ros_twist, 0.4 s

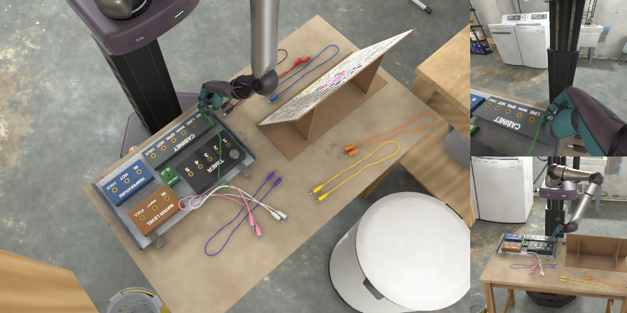R 285 30 61, 1 -61 -79, -100 -1 0, 0, tips 16 35 124, 16 55 125, 6 43 70, -10 41 61, -21 40 56. Base. Camera 845 -233 1149, -33 21 -92, 63 77 -5

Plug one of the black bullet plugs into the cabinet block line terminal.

twist: {linear: {x: 0.000, y: 0.001, z: 0.000}, angular: {x: 0.00, y: 0.00, z: 0.00}}
gripper: {position: 0.011}
thumb: {thumb_x: -0.001, thumb_y: -0.008, thumb_z: 0.000}
index: {index_x: -0.002, index_y: 0.009, index_z: -0.001}
middle: {middle_x: 0.000, middle_y: 0.000, middle_z: 0.003}
ring: {ring_x: 0.000, ring_y: 0.000, ring_z: 0.008}
little: {little_x: -0.001, little_y: 0.000, little_z: 0.004}
cmd_vel: {linear: {x: 0.000, y: 0.000}, angular: {z: 0.000}}
